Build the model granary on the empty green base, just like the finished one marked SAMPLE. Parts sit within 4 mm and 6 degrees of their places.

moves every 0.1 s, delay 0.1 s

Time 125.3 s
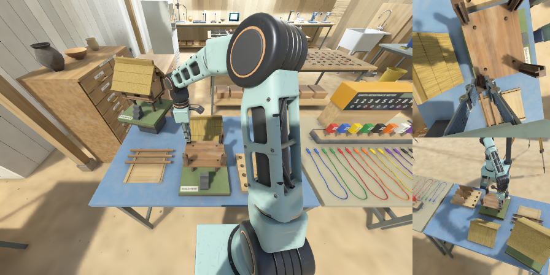C548 R471628367505600497501497400029e518520308 E500547

hold
hold
hold
R500491500
R500481499
R500471499
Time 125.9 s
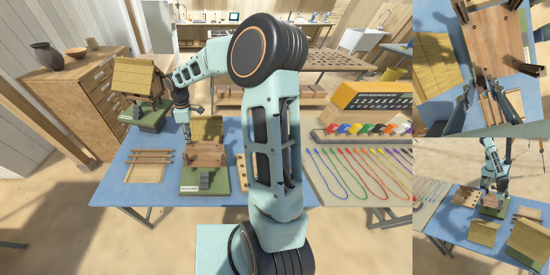C548 R471626367505600497501497400034e518518306 E500547

R501467500
R510472497
R521482494
R535494489
R545502485500500500497
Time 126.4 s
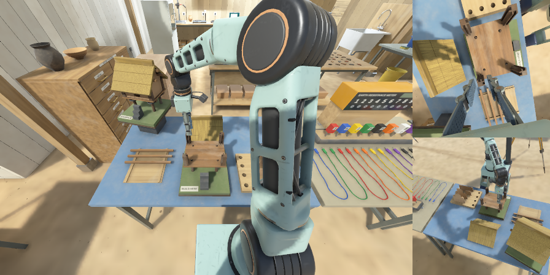C548 R476613366505600498501498400034e521514300 E500547

R549506483
R549508482500500501497
R549510482
R550510481
R548509481500500500500
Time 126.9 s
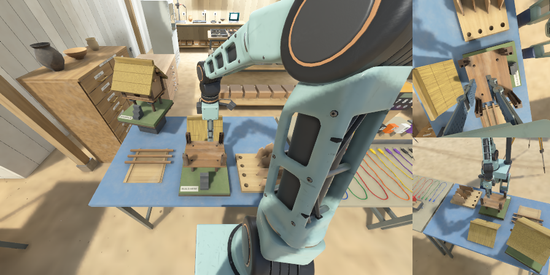C548 R505617356503600498501498400031e529506282 E500547

R548509480500500500496
R548510479500500500500
R548511479500501500500
R547510479
R547510478500500500497
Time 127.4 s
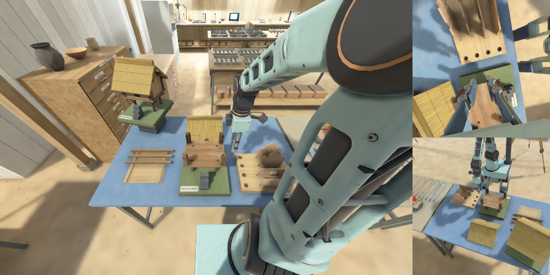C548 R531622344502600499500499400027e532503271 E500547

R546510477
R547511476500500500500
R546511477
R546511477
R545512476
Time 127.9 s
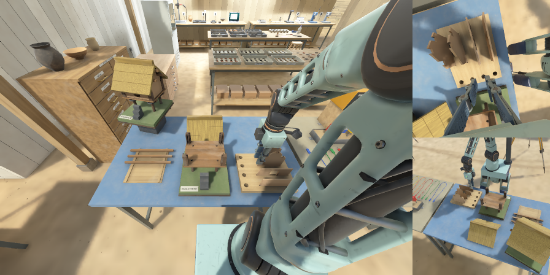C548 R557628332500600499500499400024e535503268 E500547

R544513476500500500500
R541517477
R536520479
R522520487e518504509
R508517495e515504508
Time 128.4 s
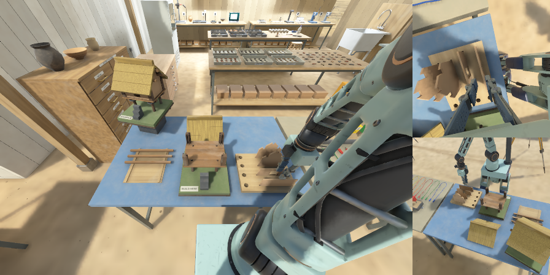C548 R578637320499600500500500400024e543504271 E500547

R502512499e508503507
R500508501
hold
hold
hold
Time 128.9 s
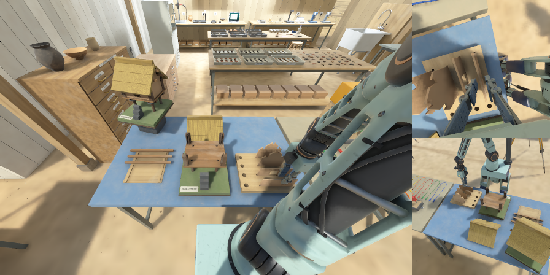C548 R580642319500600499500499400024e545505274 E500547

hold
hold
R501506501
R501512502
R501517502500501500500
R501519501
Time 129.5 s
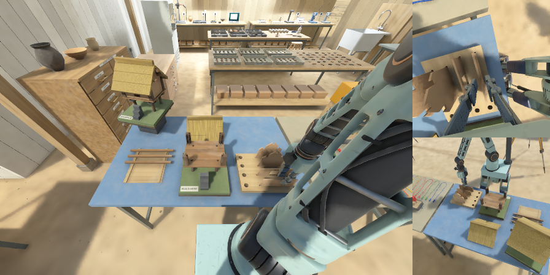C548 R580645320500600500500500400024e547506276 E500547

R500517500
R500511500
R500505500
R500502500
hold
